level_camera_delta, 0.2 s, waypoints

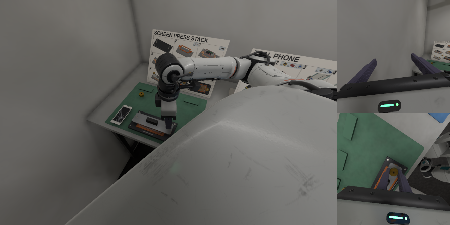R -1 433 279, -1 100 1, -1 1 -100, 29. L -480 79 -120, -31 11 94, 95 0 31, 128. Base. Head -42 52. Camera 506, 0 79 61, 100 0 0

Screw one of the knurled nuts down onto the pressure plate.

R501508495499495499472 L500500500 B500500500 E500500
